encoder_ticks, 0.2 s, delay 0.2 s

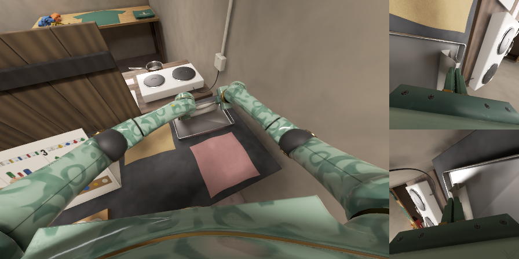R joints 49 21 -44 65 49 -64 -55, 667 -196 101, 60 13 -79, -78 -16 -61, 2. L joints 60 0 -72 59 40 -85 8, 618 15 101, 59 12 -80, 78 16 61, 2. Torso joints 382. Base. Head -6 55. Camera 123 -7 627, 57 -6 -82, -10 -99 0
2608,2284,1551,2793,2607,1318,1418,2,2727,2044,1230,2715,2505,1078,2143,2,382,0,0,2048,1982,2677

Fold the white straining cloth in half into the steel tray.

2554,2317,1549,2857,2607,1296,1449,0,2687,2049,1221,2753,2513,1045,2175,0,382,0,0,2048,1982,2677
